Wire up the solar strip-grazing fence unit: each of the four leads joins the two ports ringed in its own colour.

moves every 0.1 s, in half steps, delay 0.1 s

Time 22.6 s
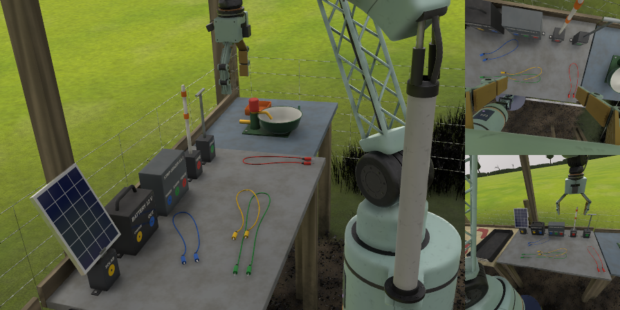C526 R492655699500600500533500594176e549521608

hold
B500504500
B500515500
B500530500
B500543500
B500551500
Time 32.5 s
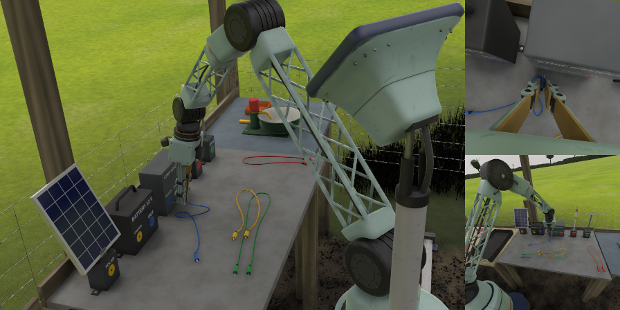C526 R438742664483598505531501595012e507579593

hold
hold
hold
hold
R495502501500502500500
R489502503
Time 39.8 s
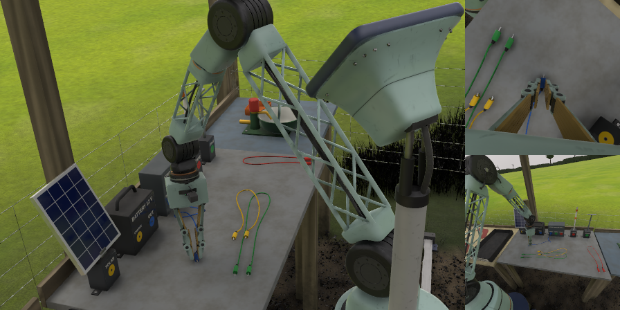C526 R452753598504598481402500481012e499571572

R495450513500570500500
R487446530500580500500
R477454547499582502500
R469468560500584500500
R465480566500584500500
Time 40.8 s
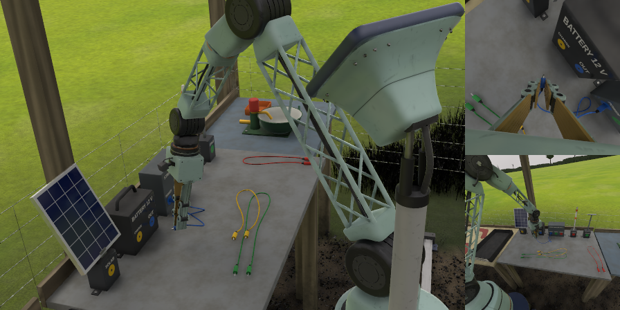C526 R440739621483598492462501593012e509567573

R457516537504564500500
R456516530503560502500
R459512522502554501500
R463504515502544501500
R474502508502528501500
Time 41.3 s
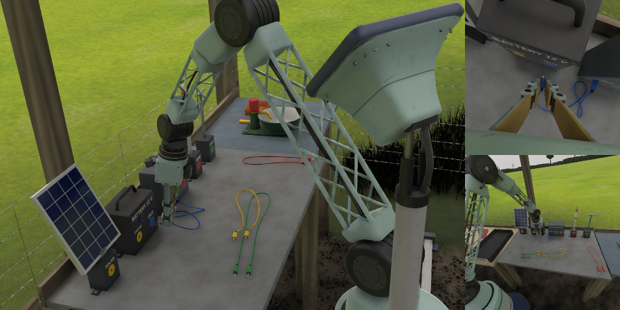C526 R429742630482598503520501598012e502571575

R489502503502514501500
hold
R498500499502500501500
hold
hold
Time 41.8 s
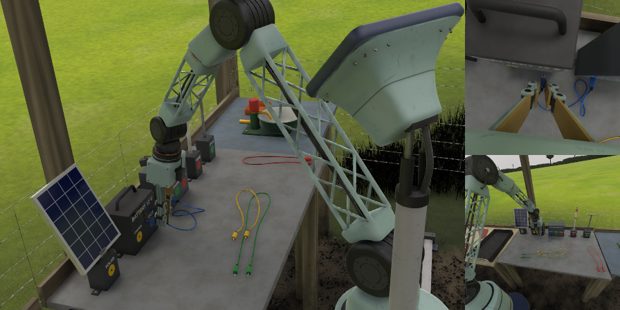C526 R425742631482598506533500594012e500572574

hold
R495502504
R490502506
R485502505
R485498505
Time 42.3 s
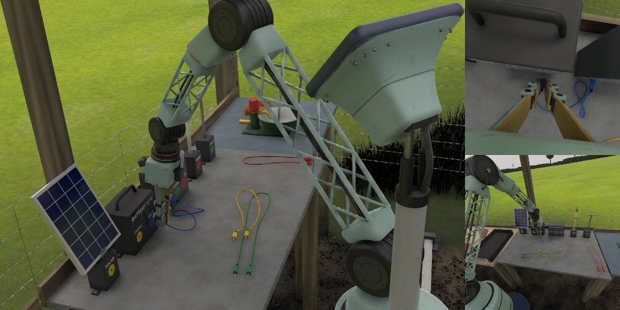C526 R424743632482598506533500594012e499572574

R484498507
R485500505
R483500506
R481500508
R480500509
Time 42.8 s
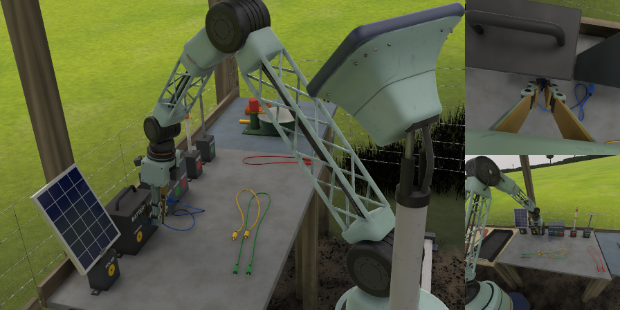C526 R421742633483598506533500594012e497574575

R484500507
R485500505
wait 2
R484500507
hold
R481500508
hold
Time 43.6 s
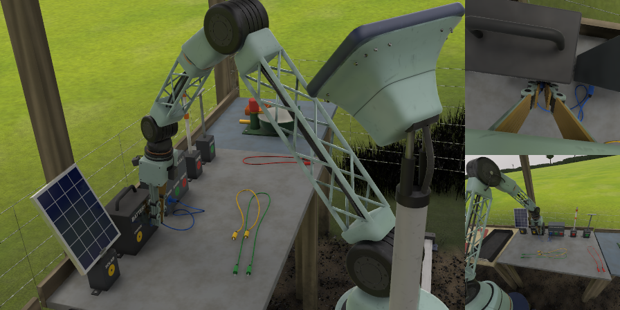C526 R420742633485599505533500594012e496575575

hold
hold
R491500504
R497500501
R500500500
R503500499
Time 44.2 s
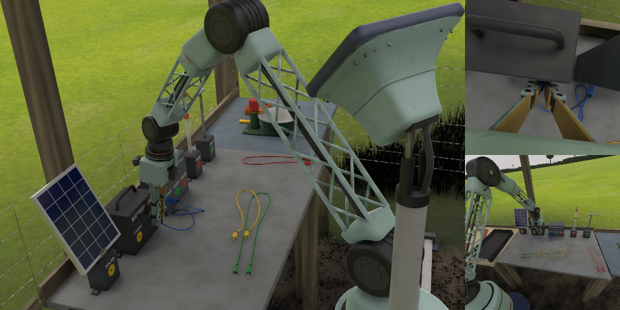C526 R420742633483598506533500594012e497574575

hold
hold
R501500498500500500515
hold
hold
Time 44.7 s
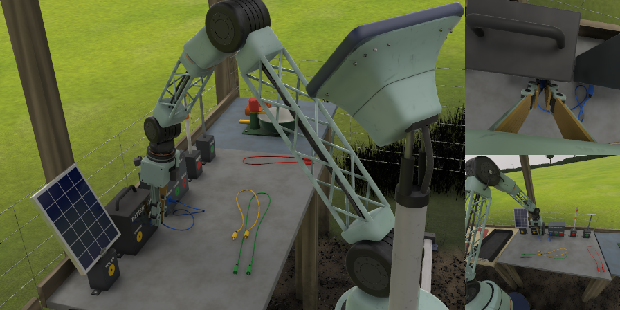C526 R420742633482598507533500594012e497574575

hold
hold
hold
R502496501
R503488499
R512470496500494500500
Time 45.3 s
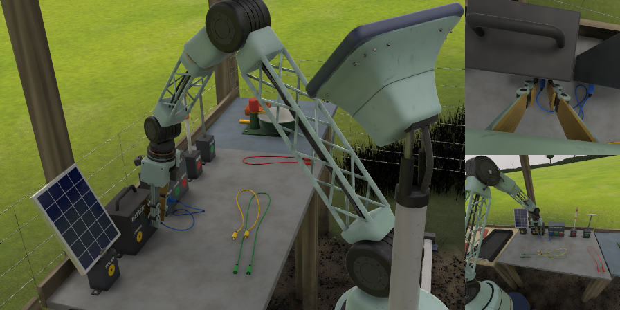C526 R421742633482598507533500594027e497574575

R524448491500486500500
R543440486500472500500
R559454484498456499500
R570470481498446499500
R576482482498440499500
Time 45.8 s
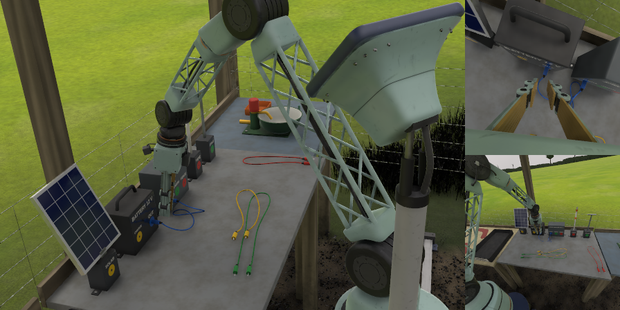C526 R431730630481598503508499600028e508566570

R579490482498440499500
R579500484498440496500
R580504483498438496500
R584506480498434496500
R590508482499432497500
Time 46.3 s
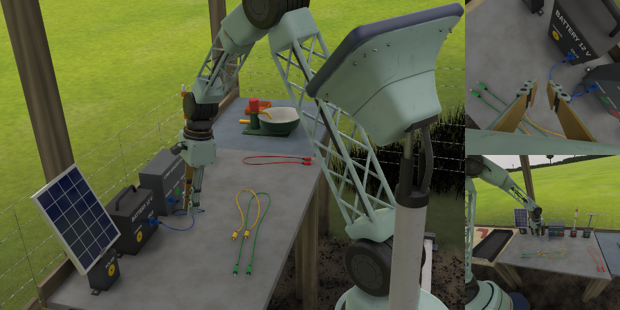C526 R452728626482598492453499588028e520561570

R592514483499430497500
R593520481498428496500
R590524482499428495500
R579526484499438495500
R560526489500450496500
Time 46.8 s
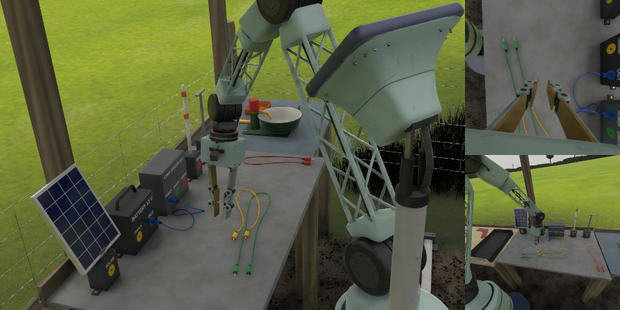C526 R476733621490598483409498542028e528559573

R534524494500468496500
R514516497500484496500
R503508499500494496500
hold
hold
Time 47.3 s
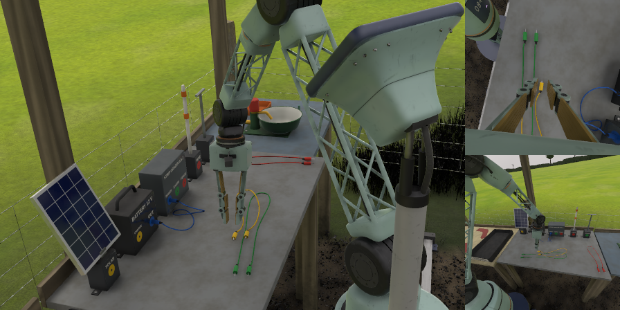C526 R483737620495598482403499522027e528560576

hold
hold
hold
R501500503
hold
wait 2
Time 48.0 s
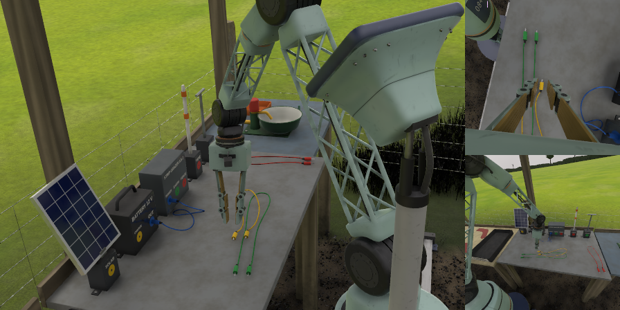C526 R483737620496598482403500523028e528560576

R503522511
R505544519
R506568525
R505570519
R502556513
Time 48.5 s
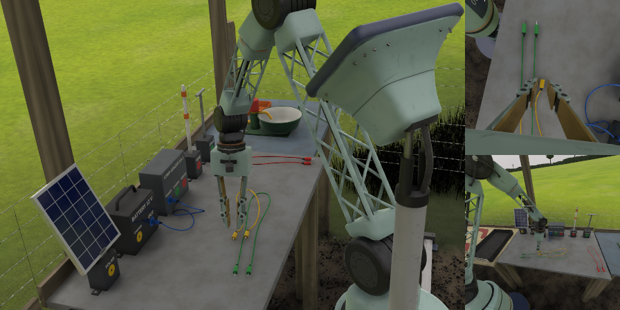C526 R483745623496598481403500523028e524565583

R502530504
R503508499
hold
R499500502
R499500502500500500472
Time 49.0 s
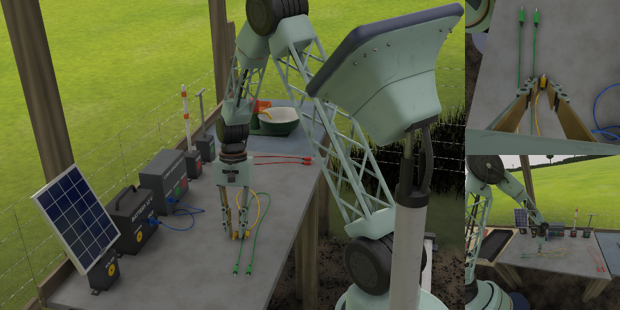C526 R484753625496598482403500523028e522569589

R500500500
hold
hold
hold
hold
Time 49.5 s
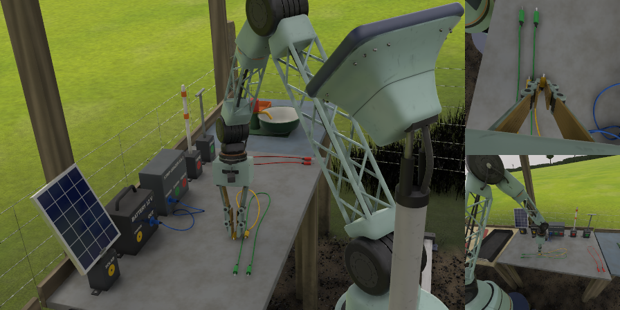C526 R484753625496598482403500523013e522570589

hold
hold
R500490500500508500500
R496476500500522500500
R477450491500544500500
R453432481500564500500
